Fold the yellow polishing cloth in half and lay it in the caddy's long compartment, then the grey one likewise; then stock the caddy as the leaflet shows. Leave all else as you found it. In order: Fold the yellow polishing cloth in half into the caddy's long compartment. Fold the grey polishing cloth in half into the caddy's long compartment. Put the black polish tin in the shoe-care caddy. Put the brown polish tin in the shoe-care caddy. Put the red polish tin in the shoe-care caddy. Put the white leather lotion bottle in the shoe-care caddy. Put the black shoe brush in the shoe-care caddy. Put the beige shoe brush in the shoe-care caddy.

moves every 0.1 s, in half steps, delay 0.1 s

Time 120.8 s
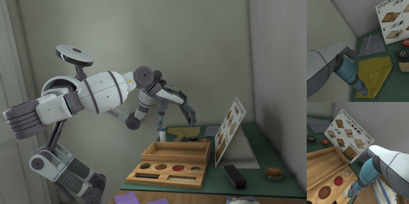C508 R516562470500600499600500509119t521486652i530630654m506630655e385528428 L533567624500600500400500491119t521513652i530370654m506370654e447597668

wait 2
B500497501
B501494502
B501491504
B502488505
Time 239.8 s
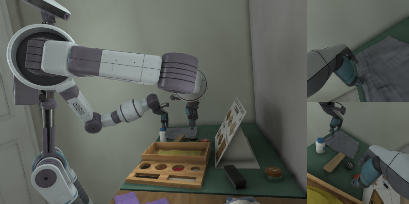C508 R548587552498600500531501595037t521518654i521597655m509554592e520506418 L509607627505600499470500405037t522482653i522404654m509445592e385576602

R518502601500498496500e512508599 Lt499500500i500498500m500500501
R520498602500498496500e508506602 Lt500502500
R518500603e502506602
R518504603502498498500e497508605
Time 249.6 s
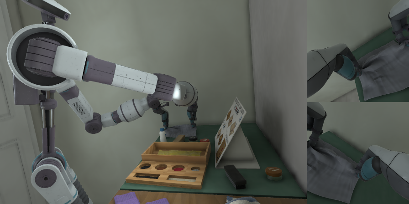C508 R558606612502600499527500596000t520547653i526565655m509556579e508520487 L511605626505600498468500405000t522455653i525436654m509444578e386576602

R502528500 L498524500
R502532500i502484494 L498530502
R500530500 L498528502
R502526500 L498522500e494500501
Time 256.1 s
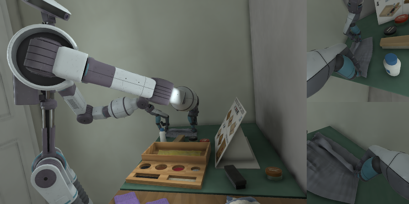C508 R558614611502600499527500596000t520547653i526565655m509556579e505525490 L505606611500600500404500471000t522455653i524429655m509446593e367562622

L500530500
L500536500
L498532500
L500520498
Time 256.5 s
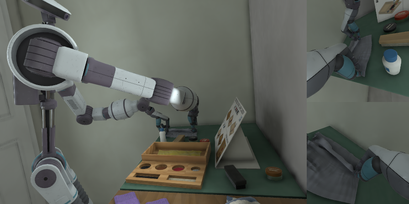C508 R558614611502600499527500596000t520547653i526565655m509556579e505525490 L505612610500600500404500471000t522455653i524429655m509446593e367564621

L500510500
hold
hold
hold
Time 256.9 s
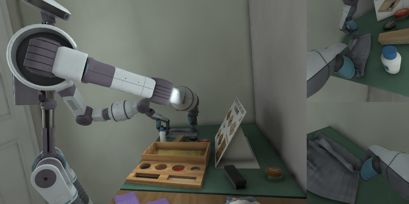C508 R558614611502600499527500596000t520547653i526565655m509556579e504525490 L505614610500600500404500471000t521455653i524429655m509446593e366564620

hold
L500508500
L500510500
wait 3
R502500502 L498512500
L497512494
L494510485
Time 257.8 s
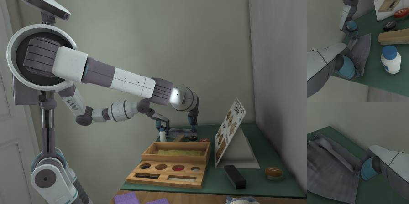C508 R558614611502600499527500596000t520547653i526565655m509556579e504525490 L505614610500600500404500471000t521455653i524428655m509446593e366565620

L491512477t502500500
L490512471
L490512467
L488512469t501501500
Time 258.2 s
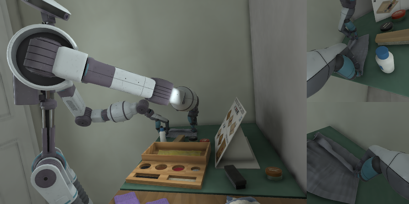C508 R558615611502600499527501596000t520547653i526565655m509556579e504525490 L504614606501600501404501470000t522454653i524426655m509446593e365566619

L491512473t500501500i500503500
L491512475
Li501505499
Lt499500500i501506498
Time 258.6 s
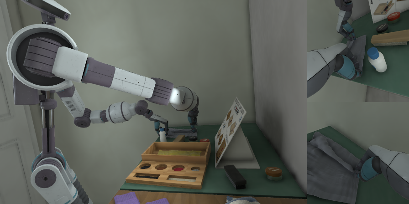C508 R558614611502600499527501596000t520547653i526565655m509556579e504525490 L502614602501600501405502470000t522455653i523424656m509446593e364567617

Li501508498
Li501508498
Li501509498
L497510492
L497500492i502510497
L498486498
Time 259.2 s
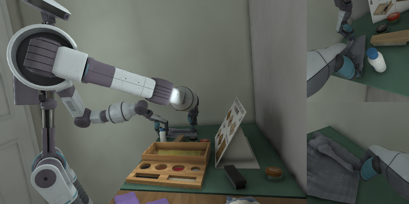C508 R558615611502600499527501596000t520547653i526565655m509556579e504525490 L503614602501600501405501470000t521455653i524427656m509446593e364567617

L504464520i501505498
L513454543i499497501
L519472570i499494502
L525492592
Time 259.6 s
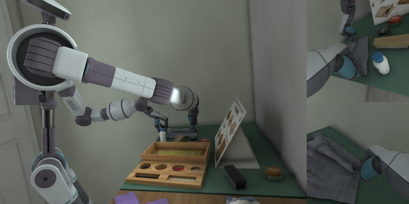C508 R559614611502600499527500596000t520547653i526565655m509556579e505525490 L504607607500600500404500471000t521455653i525433654m509446593e366563621

L529500603
L529500605
L529500603i500499500
L528504597
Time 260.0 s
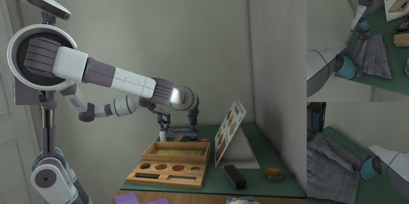C508 R558614612502600499527500596000t520547653i526565655m509556579e505525490 L510606629500600500404500471000t521455653i524429655m509446593e371557627

L521522574
L511542545
L504546520
L500532504
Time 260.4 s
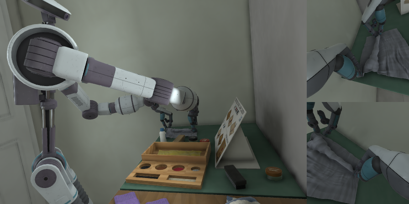C508 R558615611502600499527500596000t520547653i526565655m509556579e505525490 L514612643499600500404499471000t521455653i524428655m509446593e375557627

L500516498
L498508498
hold
hold
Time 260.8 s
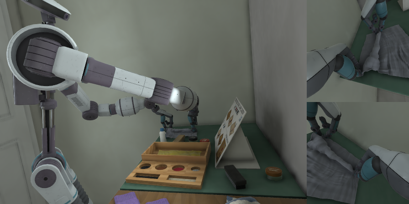C508 R558614611502600499527500596000t520547653i526565655m509556579e504525490 L514614644500600500404501471000t521455653i524429655m509446593e375557626

hold
L498510498
L498512498i499499500
hold
L498514498
hold
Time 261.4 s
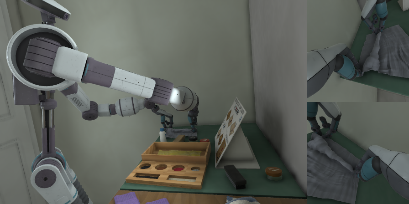C508 R558614611502600499527500596000t520547653i526565655m509556579e504525490 L514614644501600500404501471000t521455653i524429655m509446593e375557626

hold
L498514502
L499514510i499499501
L502512520i499498501
L503512528
L504512534
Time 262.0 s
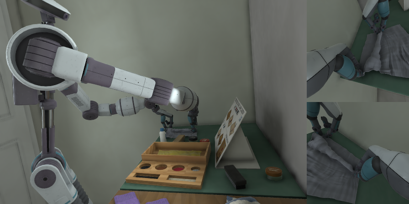C508 R558614611502600499527500596000t520547653i526565655m509556579e504525490 L515614645500600500404500471000t524457654i524431655m509446593e376557627

L504512536t497498500i499496501
L504512532t496498500i499495501
L503512528
L503514522t495498499i499495501
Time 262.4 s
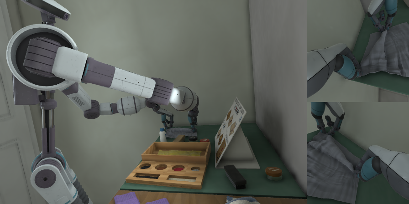C508 R558614611502600499527500596000t520547653i526565655m509556579e504525490 L516614652500600499404500471000t524456654i524429655m509446593e379555628

Lt494497499
hold
Lt495498499i499495501
hold
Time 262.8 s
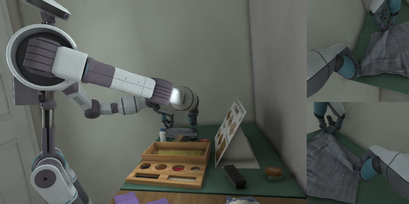C508 R558614611502600499527500596000t520547653i526565655m509556579e504525490 L517614653500600499404500471000t522455654i524430655m509446593e379555628

L497506506t495502499i498491501
L497494504t497507499i497487501
L498480498500494500500t500512500i497482501
L496466484500484500500t503513500i498484499
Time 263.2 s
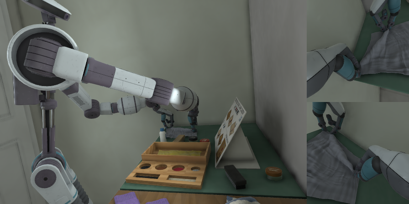C508 R558614612502600499527501596000t520547653i526565655m509556579e505525490 L516612653500600500405500469008t517460652i523418656m509446593e378555628

L493470473500472500500t504512501i499492499
L492486465498466500500t503511500i500495499
L491500463498464500500t501511501i499495500
L492502465500464500500t500511500i499493500
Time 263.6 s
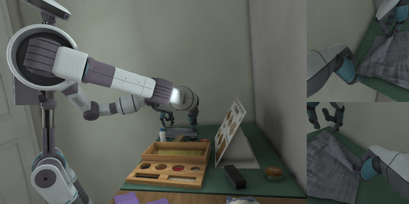C508 R558614611502600499527500596000t520547653i526565655m509556579e505525490 L515608647501600498413500451025t521472653i522409655m509446593e377558626

L492504465500464500500
L491504463498464500500i500497500
L489502463498462500500
L489502463500462500500
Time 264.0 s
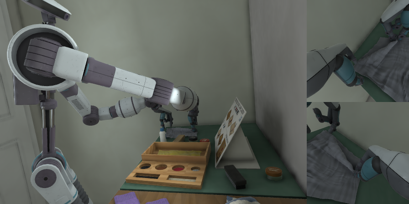C508 R558614611502600499527500596000t520547653i526565655m509556579e505525490 L513608639503600497432500427037t521482653i521402655m509446593e378567616

L491502463500464498500
L491502463500464500500
L492502465500464500500e522524463
L494502466500466500500
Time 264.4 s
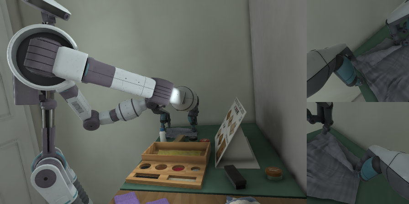C508 R558614611502600499527500596000t520547653i526565655m509556579e505525490 L511608631505600498455500411037t521482653i521402655m509446593e381573607

L495502472500474500500
L496504480500484502500
L497502490500490502500
hold
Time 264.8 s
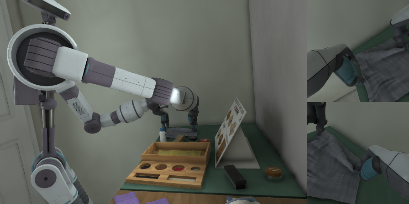C508 R558614611502600499527500596000t520547653i526565655m509556579e505525490 L510608627506600498468500405037t521482653i521402655m509446593e384576602

hold
L504508498
L508514497
L512524497
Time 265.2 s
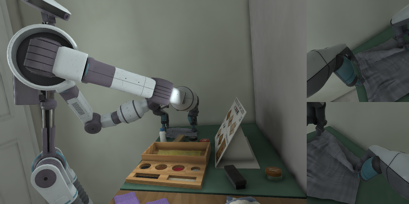C508 R558614611502600499527500596000t520547653i526565655m509556579e505525490 L510609627505600498468500405037t521482653i521402655m509446593e385576602

L514530496
L510526497
L502518500
hold
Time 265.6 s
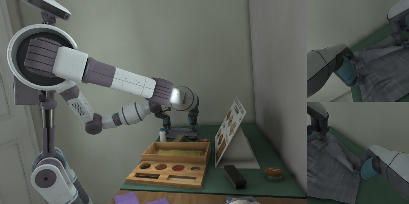C508 R558614611502600499527500596000t520547653i526565655m509556579e505525490 L513614626505600498468500405038t521482653i521403655m509446593e386577600

Lt501500500
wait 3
L500506500
hold
Lt501500501
hold
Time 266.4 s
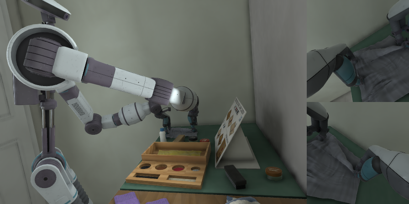C508 R558614611502600499527500596000t520547653i526565655m509556579e504525490 L512614626505600498468500405037t521482653i521402655m509446593e386577600

hold
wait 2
L498506498t500497500i500504500
L498506496t500493500i500507500
L497506494t500490500i501510500
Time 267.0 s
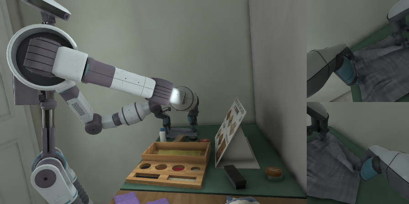C508 R558614611502600499527500596000t520547653i526565655m509556579e504525490 L512614626505600498468500405037t521481654i521402655m509446593e386577600

L497506492t500488500i501511500
L497506494t500488499i501512500
L497506494t500501499i501512500
L498506496t500498499
